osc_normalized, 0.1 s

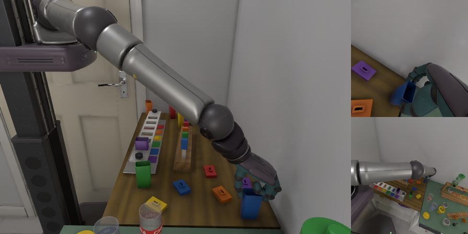R 658 -419 80, 0 0 -100, 99 -10 0, 44, tips 15 17 124, 24 76 126, 6 76 125, -10 40 66, -21 40 59. Camera 438 -843 493, 4 91 -42, 100 -4 1

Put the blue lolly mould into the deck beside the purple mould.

[0.000, 0.000, 0.000, 0.000, 0.000, 0.000, 0.41, 0.000, 0.031, 0.000, 0.000, 0.015, 0.000, 0.000, 0.015, 0.000, 0.001, 0.001, -0.009, 0.000, 0.000, 0.000]
